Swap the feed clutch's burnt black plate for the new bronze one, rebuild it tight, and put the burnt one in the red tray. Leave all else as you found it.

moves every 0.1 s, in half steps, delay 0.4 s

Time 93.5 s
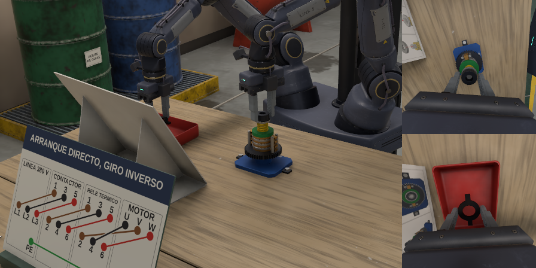C524 R461673668500600500564500577053e505587727 L534652614500600500571500571043e604567639

L503500500500424500500
L502498501500448500500e487498520
L503500500500458500500e469498549
L503500502500458500500e451502578
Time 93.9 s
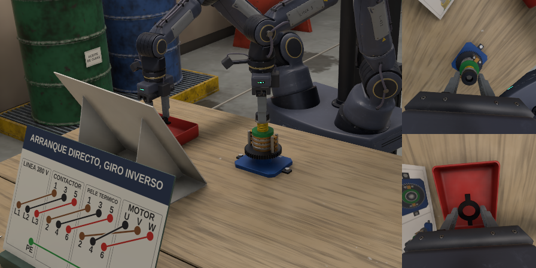C524 R461673668500600500564500577053e505587727 L534653614500600500486500599043e602567643

L500498503500460500500e445510586
L502496501500472500500e458512563
hold
hold
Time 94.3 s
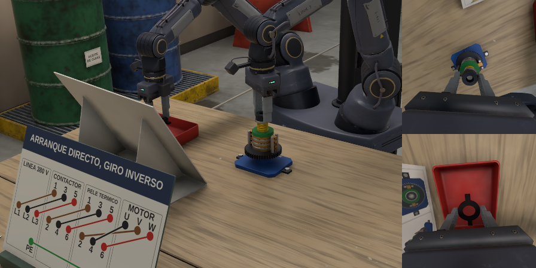C524 R461673668500600500564500577053e505587727 L535653614500600501458500591043e597566653

hold
hold
L501500498497500500485
L501500498497508500500e490504513
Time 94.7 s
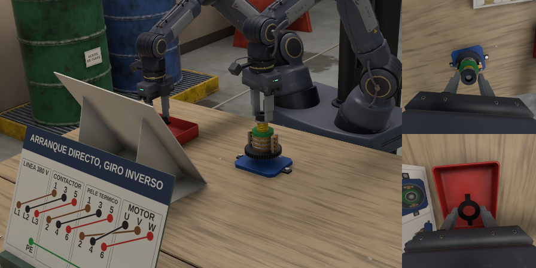C524 R461673668500600500564500577053e505587727 L534652614500600501447500585043e592568661

L502498501499544502500e496502505
L503498502500582500500
L506498499498598499500
L506498499498604499500
L504498498500604500500e522496456
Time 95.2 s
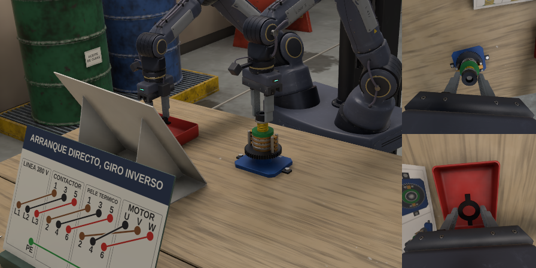C524 R461673668500600500564500577053e505587727 L534653614500600499460500591035e591568662

L504498498501600498490
L504498498498600499500
L504498498500602500500
L504498498500602500500
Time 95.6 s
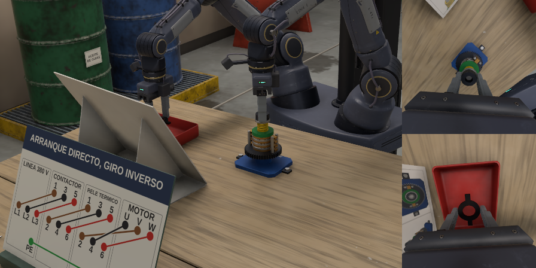C524 R461673668500600500564500577053e505587727 L534653614500600499535501594035e596566655

L504498498500602500500
L502498497498602499500
L502498497498602499500
L502498497500602500500
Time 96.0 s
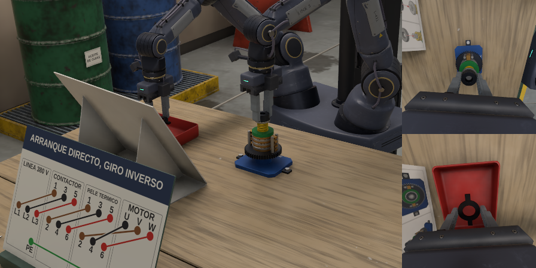C524 R461673668500600500564500577053e505587727 L534653614500600500590500543035e600566648

L502498497500602500500
L502498497498602499500
L502498497498602499500
L501498498498602499500
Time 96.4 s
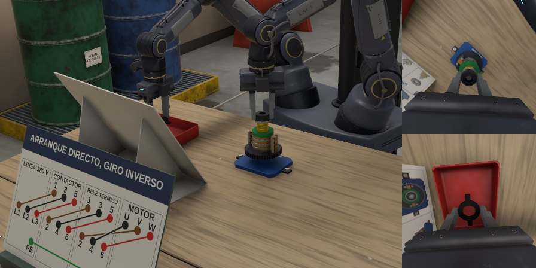C524 R461673668500600500564500577053e505587727 L534653614500600500595500468035e603567642

L501498498498602499500
L501498498500600500500
L501498498500604500500
L501498498500604500500
